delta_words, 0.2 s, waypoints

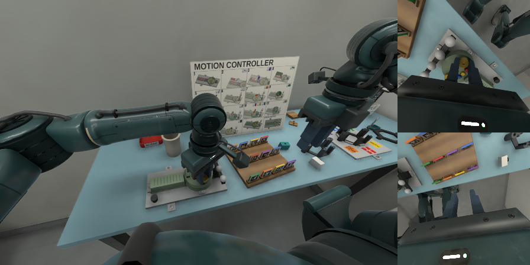R 277 239 244, 1 100 -1, 97 -1 23, 28. L 15 345 216, 0 100 0, -74 0 -67, 20. Base. Head -19 40. Camera 413, 0 64 76, 100 0 0

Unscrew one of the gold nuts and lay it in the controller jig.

R right 0 ccw 1 L left 1 ccw 30 close 20 B500499500 E502500
